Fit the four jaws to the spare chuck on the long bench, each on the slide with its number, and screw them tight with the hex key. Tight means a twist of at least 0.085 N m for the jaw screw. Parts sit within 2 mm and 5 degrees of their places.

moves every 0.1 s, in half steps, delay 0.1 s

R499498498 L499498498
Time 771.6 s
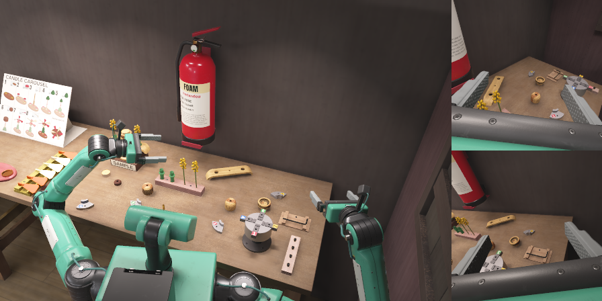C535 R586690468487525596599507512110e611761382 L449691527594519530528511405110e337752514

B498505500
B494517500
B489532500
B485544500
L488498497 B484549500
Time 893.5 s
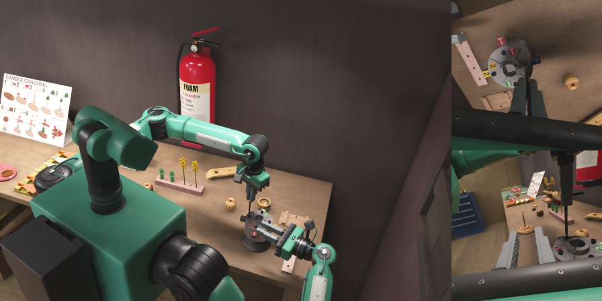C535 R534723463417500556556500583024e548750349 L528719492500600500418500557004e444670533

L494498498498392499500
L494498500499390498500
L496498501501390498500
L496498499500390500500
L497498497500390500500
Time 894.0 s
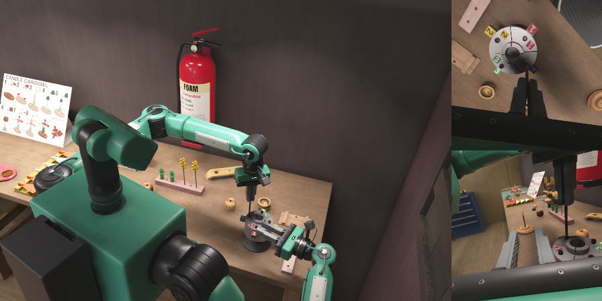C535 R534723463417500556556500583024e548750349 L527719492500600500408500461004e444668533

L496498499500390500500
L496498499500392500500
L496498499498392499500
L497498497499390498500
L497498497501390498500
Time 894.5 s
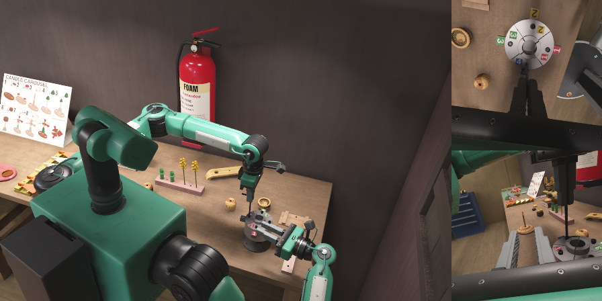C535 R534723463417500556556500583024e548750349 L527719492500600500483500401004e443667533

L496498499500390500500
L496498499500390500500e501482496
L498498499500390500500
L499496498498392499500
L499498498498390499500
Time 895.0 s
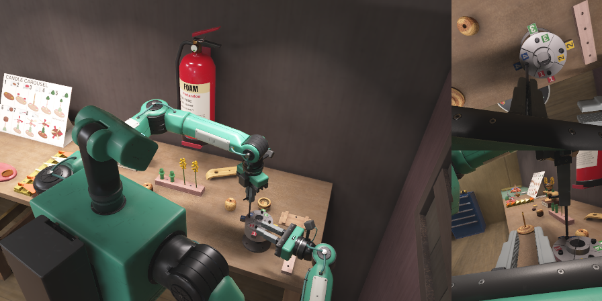C535 R534723463417499556556500583024e548750349 L527719491500600500581499441004e443663532

L498498499500390500500
L498498499500390500500
L498498499500390500500
L498498499500392500500
L498498499500398500500
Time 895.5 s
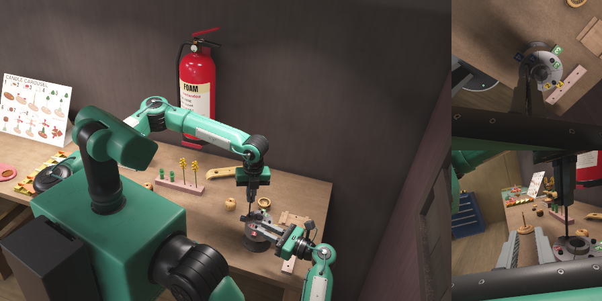C535 R534723463417500556556500583024e548750349 L528719491500600500596500527004e444659532

L498498499500434500500
hold
hold
hold
L496506499
L498512499498508499500
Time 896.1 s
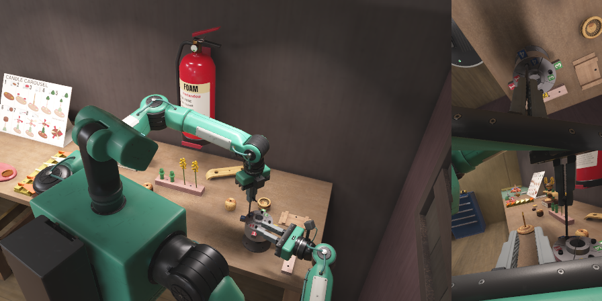C535 R534723463417500556556500583024e548750349 L528719491500600500584500554004e444658531

L498510499498546499500
L496504499500586500500
L494500498501606498500
L494500498501610498500
L496500499500612500500
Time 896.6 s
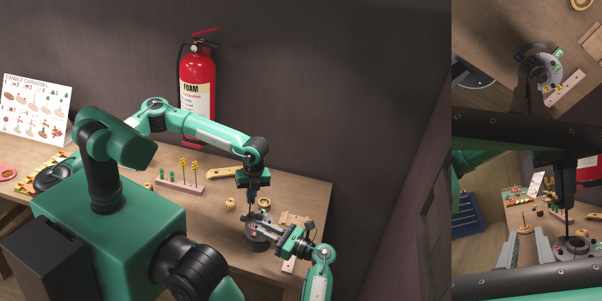C535 R534723463417500556556500583024e548750349 L528721491500600500600500495004e444662532

L496500499500612500500
L496500499500610500500
L496500499501610498500
L496500499501612498500
L496500501498612499500
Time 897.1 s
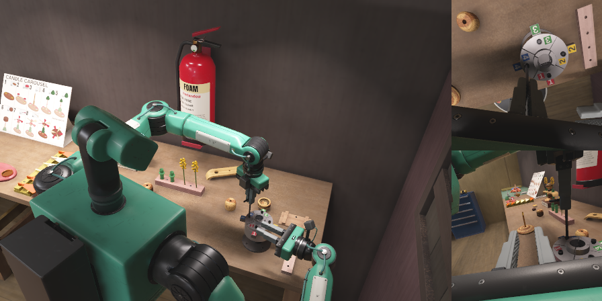C535 R534723463417500556556500583024e548750349 L527721492500600501548500412004e444665533

L498500501498610499500
L498500499500610500500
L498500499501612498500
L498500499500612500500
L498500499498610499500
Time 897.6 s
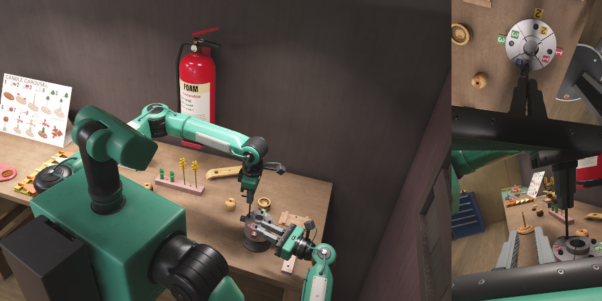C535 R534723463417500556556500583024e548750349 L527721492500600501450501413004e444668533

L498500499498610499500
L498500499498610499500
L499500498500610500500
L499500498500612500500
L499500498498612499500
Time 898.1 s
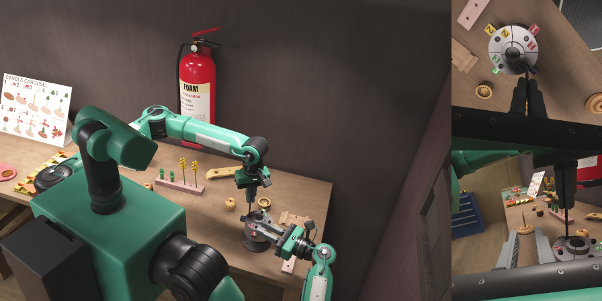C535 R534723463417500556556500583024e548750349 L527721492500600501400500496004e444670533

L499500498498610499500
L499500498498610499500
L499500496500610500500
L499500496500610500500
L499500496500612500500
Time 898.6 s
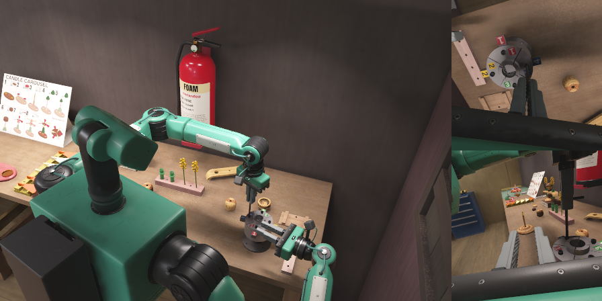C535 R534723463417500556556500583024e548750349 L528721492500600501444499583004e444671533

L497500497498604499500
L497500497498566499500
hold
hold
hold
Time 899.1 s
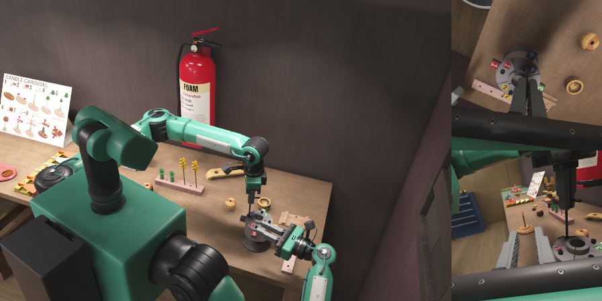C535 R534723463417500556556500583024e548750349 L528721492500600500501500600004e444672533

L499492498498494499500
L499484498498482499500
L496484499498446499500
L496492501500410500500
L495498503500394500500
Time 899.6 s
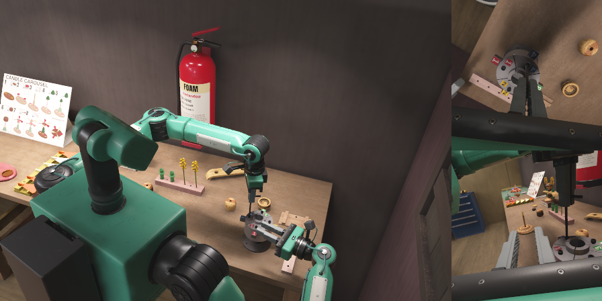C535 R534723463417499556556500583024e548750349 L528719492500600500474500597004e444671533

L498498501500392500500
L496498501500390500500
L496498499498390499500
L496498499499390498500
L496498501500390500500
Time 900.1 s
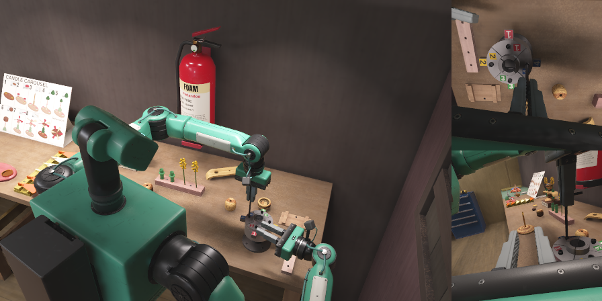C535 R534723463417499556556500583024e548750349 L528719492500600500405500530004e444669533

L494498500500390500500e501486498
L494498498500392500500
L496496499500392500500
L496498499498390499500
L496498499500390500500
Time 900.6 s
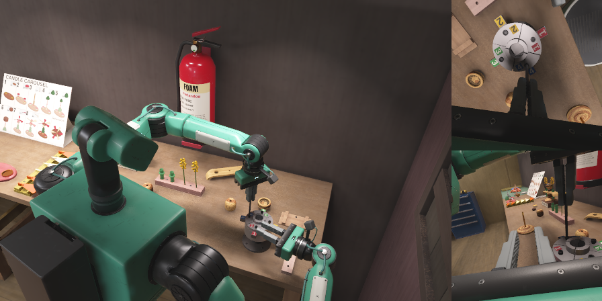C535 R534723463417499556556500583024e548751349 L527719492500600500423500436004e443666533

L496498499500390500500
L497498497500390500500
L497498497500390500500
L497498497500392500500
L496498499501392498500
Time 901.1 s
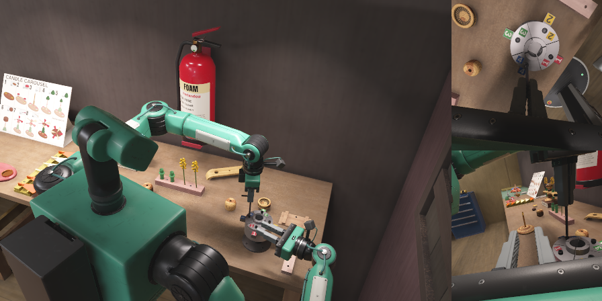C535 R534723463417500556556500583024e548751349 L527719492500600500514500401004e443664533

L496498499501390498500
L498498499500390500500
L499498498498390499500
L499498498498390499500
L498498499500390500500
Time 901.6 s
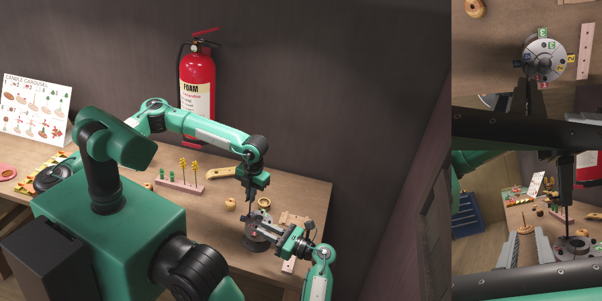C535 R534723463417499556556500583024e548751349 L528719491501600500591499458004e443661532

L498498501500390500500
L498496499500392500500
L498498499498398499500e504480493
L498498499500436500500
L498496499500476500500
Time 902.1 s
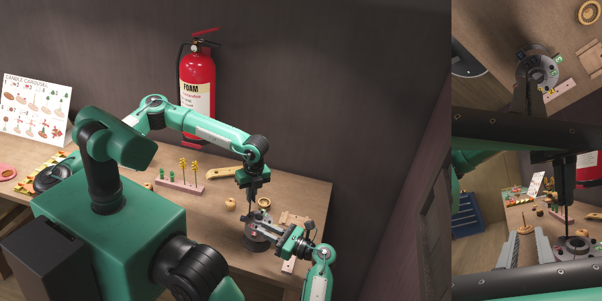C535 R534723463417499556556500583024e548750349 L528719492500600500587500550004e443656531

hold
hold
L496508499
L496516499500508500500
L496514499500546500500
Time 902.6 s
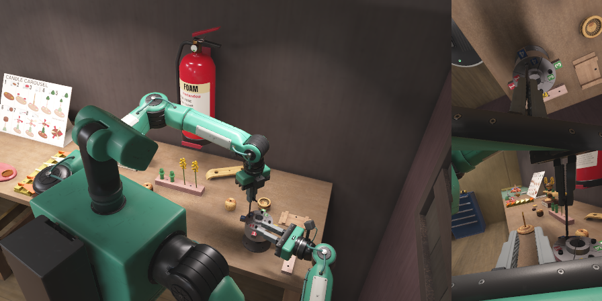C535 R534723463417500556556500583024e548750349 L528721491500600500585500553004e444657531

L496504499500586500500
L494502498500606500500
L494502498500610500500
L496502499500612500500
L496502499500612500500
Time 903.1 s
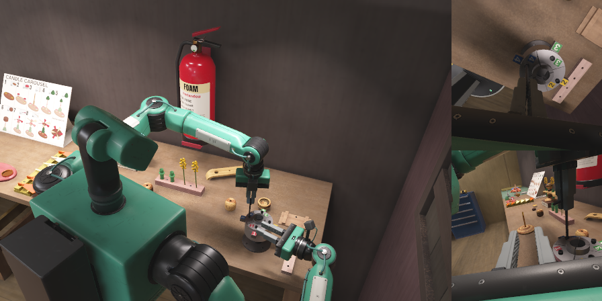C535 R534723463417500556556500583024e548750349 L528721491500600500597500475004e444661532

L496502499500612500500
L496502499500612500500
L496502499498612499500
L496502499498612499500
L496502499498612499500
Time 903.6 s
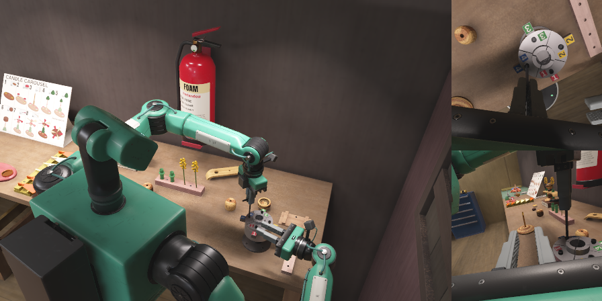C535 R534723463417500556556500583024e548750349 L527721492500600500530500405004e444664533

L496502499498612499500
L498502499498612499500
L498502499498612499500
L498502499498612499500
L498502499498612499500
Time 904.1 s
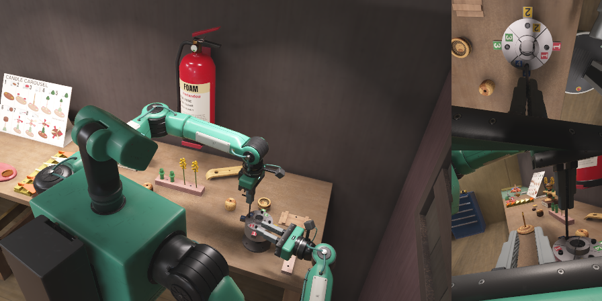C535 R534723463417500556556500583024e548750349 L527721492500600500434500425004e444667533

L499502498498612499500
L499502498498612499500
L499502498498612499500
L499502498498612499500
L499502496498612499500
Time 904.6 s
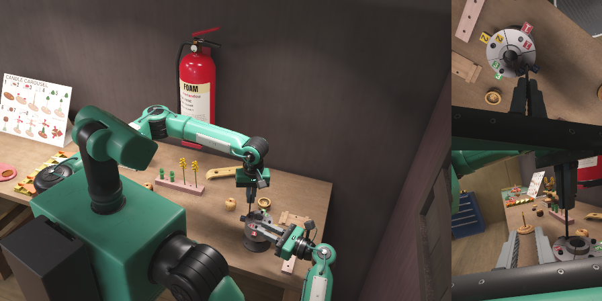C535 R534723463417500556556500583024e548750349 L528722492500600500401500516004e444669533

L499502496498612499500
L499502496498614499500
L499502496498614499500
L497502495500612500500
L497502495500604500500
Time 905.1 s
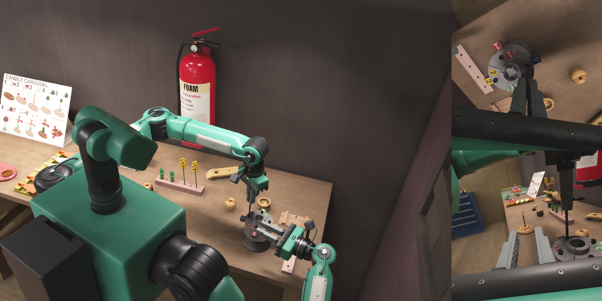C535 R534723463417500556556500583024e548750349 L528722492500600500462500593004e444671533

L497502497498566499500
L497502497498526499500
hold
hold
L499492498498494499500
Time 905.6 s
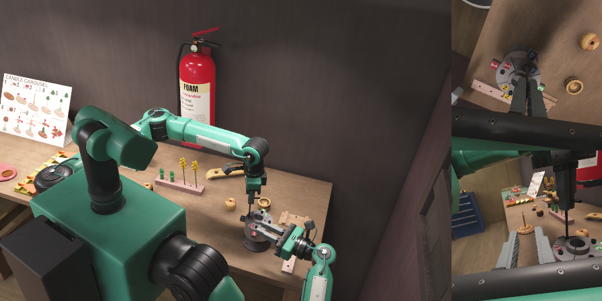C535 R534723463417500556556500583024e548750349 L528722492500600501501499600004e444671533

L499486498498482499500
L496484499498448499500
L496492501500412500500
L496496501500394500500
L496498501498392499500
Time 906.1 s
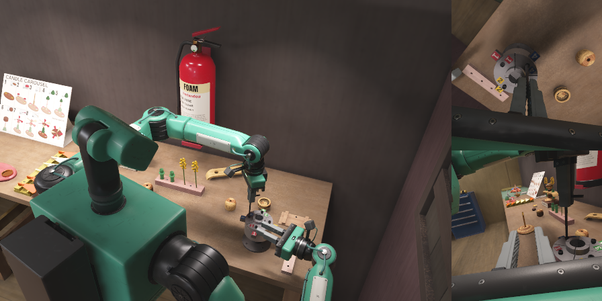C535 R534723463417500556556500583024e548750349 L528720492500600500456500590004e444670533

L496498501498390499500
L496498501500390500500
L496498501500390500500e501486498
L496498501500392500500
L496498501500390500500
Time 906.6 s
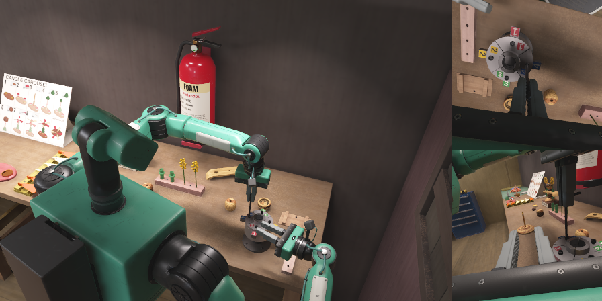C535 R534723463417499556556500583024e548750349 L528720492500600500401500511004e444667533

L496498499500390500500
L496498499501390498500
L494498498501392498500
L494498498500392500500
L497498497498390499500
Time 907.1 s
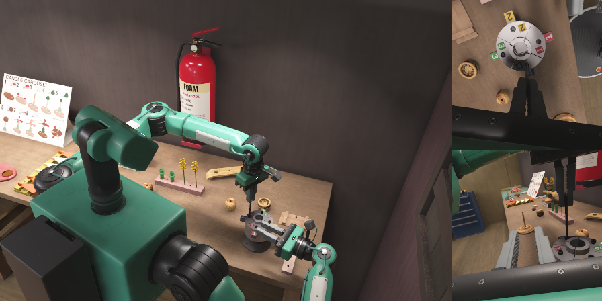C535 R534723463417500556556500583024e548750349 L527720492500600500438500422004e443665533

L497498497500390500500
L497498497500390500500
L497498497500390500500
L498498499500390500500
L498498499500390500500
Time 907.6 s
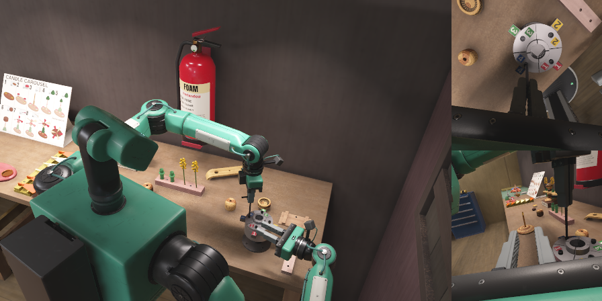C535 R534723463417500556556500583024e548750349 L527720491500600500533500406004e443662532

L499498498500390500500
L497498497500392500500
L498498499500392500500e502480494
L498498499500390500500
L498498499500390500500
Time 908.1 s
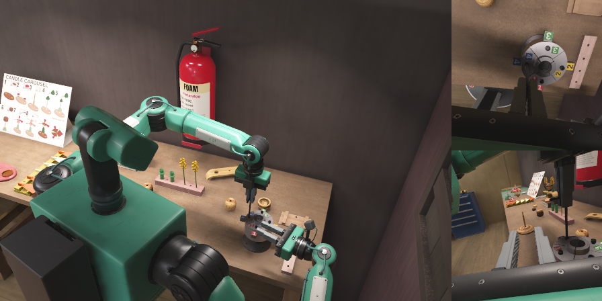C535 R534723463417499556556500583024e548750349 L528720491500600500597500477004e444658531

L498498499500390500500
L498496499501398498500
L498498499501436498500
L498498501500476500500
hold
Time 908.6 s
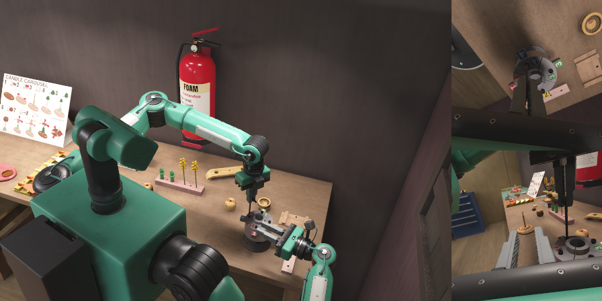C535 R534723463417499556556500583024e548750349 L528720491500600500585500553004e444654530

L496498499
L496500499
L496506499
L498514499500508500500
L496510499500544500500
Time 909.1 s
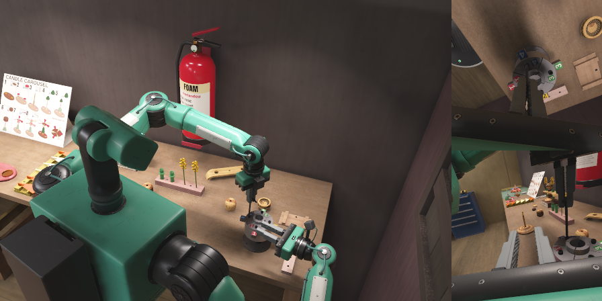C535 R534723463417500556556500583024e548750349 L528721491500600500585500553004e444655530

L496504499500584500500
L496502499500604500500
L496502499500610500500
L496502499500610500500
L496502499500610500500
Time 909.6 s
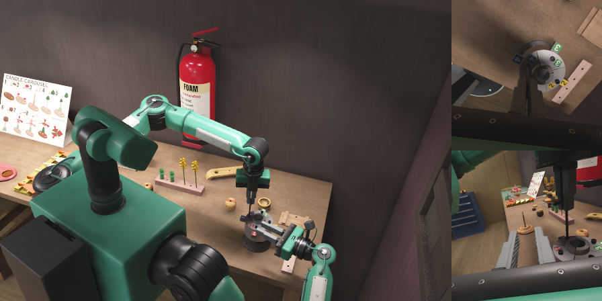C535 R534723463417500556556500583024e548750349 L528722491500600500597500476004e444660531

L496502499498610499500
L496502501498610499500
L496502501499610498500
L496502499501610498500
L496502499500610500500
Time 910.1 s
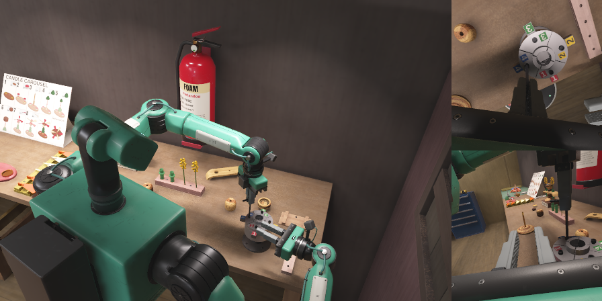C535 R534723463417500556556500583024e548750349 L527722492500600500533500405004e444663533

L498502499500610500500
L498502499498610499500
L498502499498610499500
L498502499498610499500
L498502499498610499500
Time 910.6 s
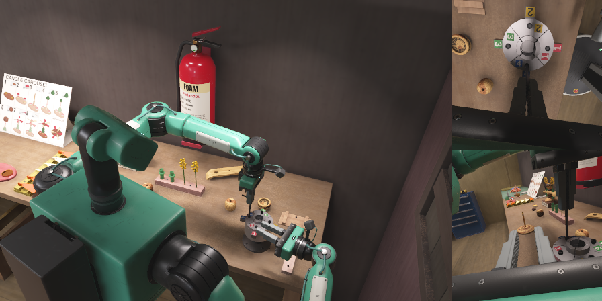C535 R534723463417500556556500583024e548750349 L527722492500600500438500421004e444666533

L498502499498610499500
L498502499498610499500
L498502499498608499500
L499502498498602499500
L499502498500566500500
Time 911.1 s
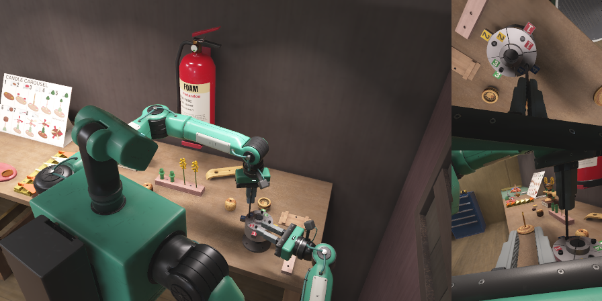C535 R534723463417500556556500583024e548750349 L528722492500600500400500508004e444669533

hold
L496502499498506499500
hold
hold
L496502499500490500500
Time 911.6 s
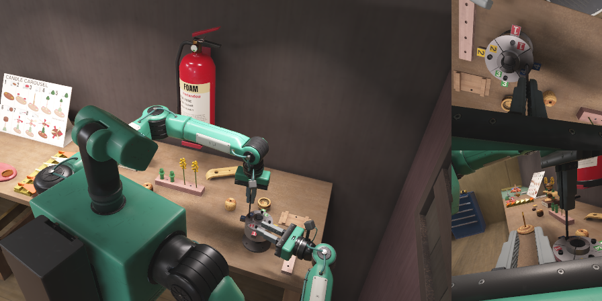C535 R534723463417500556556500583024e548750349 L528722492500600500404500527004e444669533

L496500499500478500500
L496490499498482499500
L496480499498488499500
L498476499500470500500
L500482500500442500500
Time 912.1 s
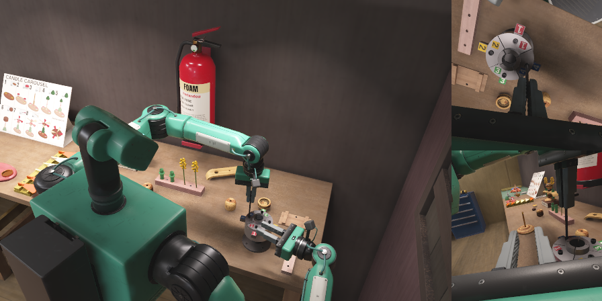C535 R534723463417500556556500583024e548750349 L528719492500600500401500513004e444667533

L502484501500418500500
L503486503500404500500
L505486504500398500500e504478493
L508488502501396498500
L508488502501396498500
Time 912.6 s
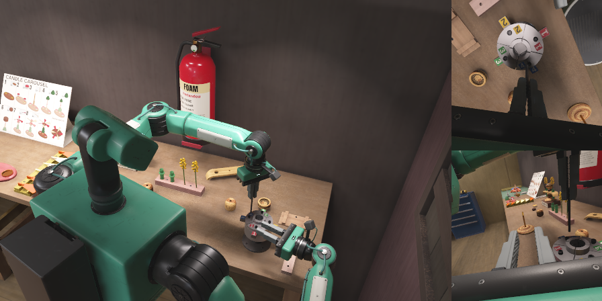C535 R534723463417500556556500583024e548750349 L529716493500600500422500437004e445663531

L507490504500396500500
L507492504498394499500
L509494505500394500500
L509494507500396500500
L509494505500396500500
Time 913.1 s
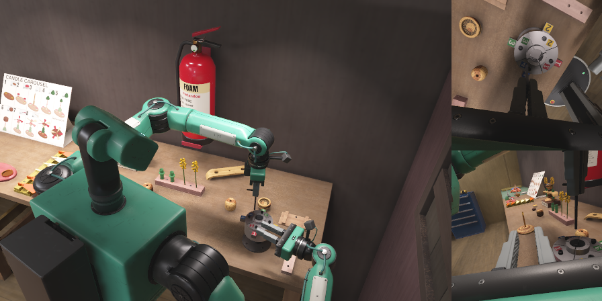C535 R534723463417500556556500583024e548750349 L532714494500600500508500400004e446659530

L509496505501396498500
L510496503501396498500
L509496505500396500500
L509496505500394500500
L509498505500394500500
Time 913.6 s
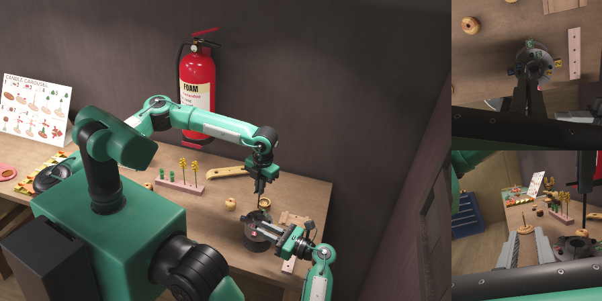C535 R534723463417500556556500583024e548750349 L536714495500600500586500449004e448656527

L509498505500396500500
L511500505500396500500
L511500505500398500500
L509502505500410500500
L505504504501428498500
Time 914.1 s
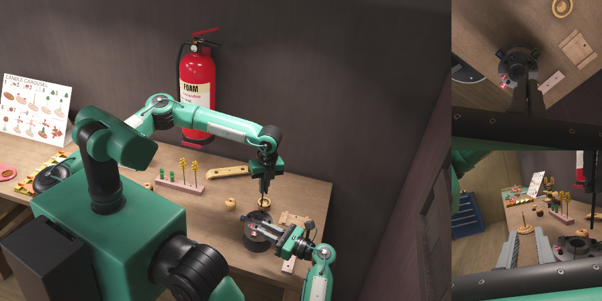C535 R534723463417499556556500583024e548750349 L539714497500600500592500540004e450653524

L501502502501458498500
L498500499500484500500
hold
L496498499
L496500499
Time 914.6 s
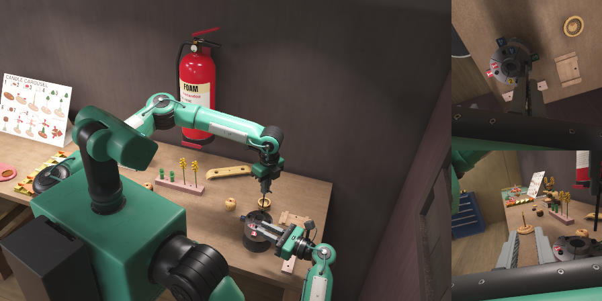C535 R534723463417500556556500583024e548750349 L540715497500600500578500563004e451652524

L495512496
L495526495
L497528497
L496524499500508500500
L496514499500546500500
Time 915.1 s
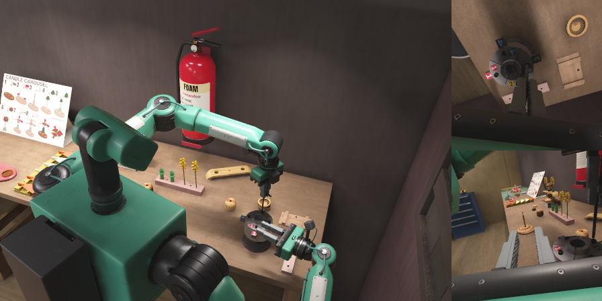C535 R534723463417500556556500583024e548750349 L540720497500600500578500562004e451655524

L495504496500586500500
L494500498500606500500
L494500498498610499500
L496500499498610501500
L497500497500610500500
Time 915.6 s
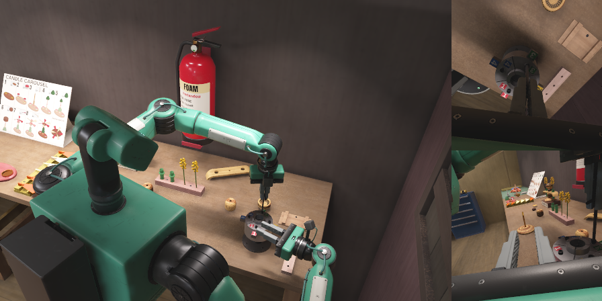C535 R534723463417500556556500583024e548750349 L540721497500600500599500486004e451659526

L497500497500610500500
L497500497500612500500
L496500499498612499500
L496500499498610499500
L496500499498610499500
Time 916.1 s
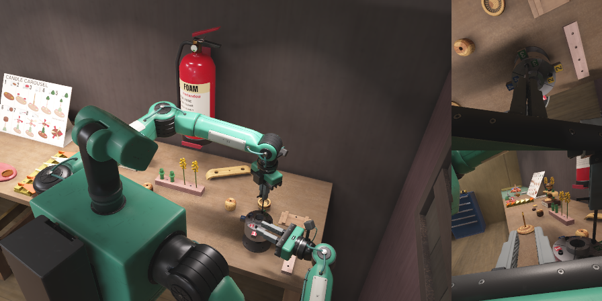C535 R534723463417500556556500583024e548750349 L539721497500600501541501409004e451663526

L496500499498612499500
L496500499498612499500
L499500498500610500500
L499500498500610500500
L499500498498610501500
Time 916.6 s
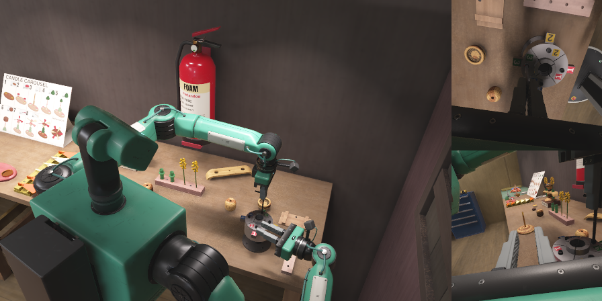C535 R534723463417500556556500583024e548750349 L539721497500600501437501422004e451665527

L499500498498612501500
L499500498498612499500
L499500498498610499500
L499500498498610499500
L499500496498612501500
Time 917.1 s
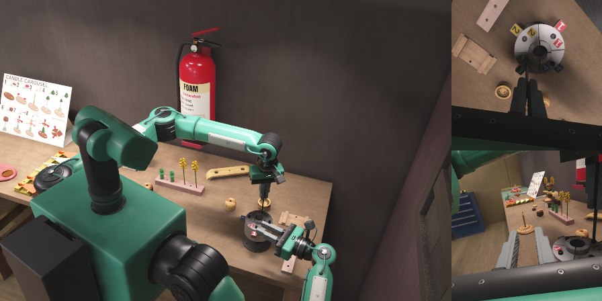C535 R534723463417500556556500583024e548750349 L540721498500600501400500502004e451667527

L499500496498612501500
L499500496498610499500
L497500495498610499500
L497500495498610501500
L497500495498604501500
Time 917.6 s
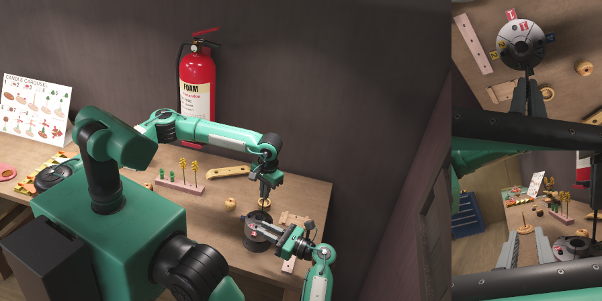C535 R534723463417500556556500583024e548750349 L540721498501600501448499586004e451669527

L497500495498566501500
L497500495498526499500
hold
hold
L497492497498494499500
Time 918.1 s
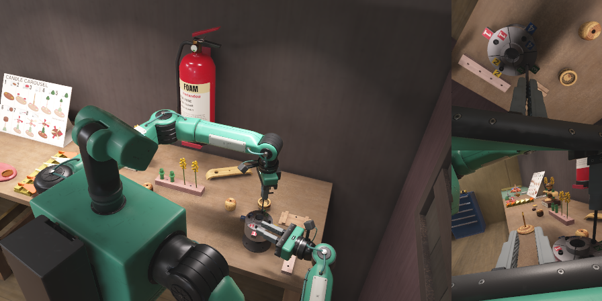C535 R534723463417500556556500583024e548750349 L540721497500600501485499599004e452670527

L497484497498482499500
L497484497498448499500
L496490501498412499500
L495496503498394499500
L495498503498390499500
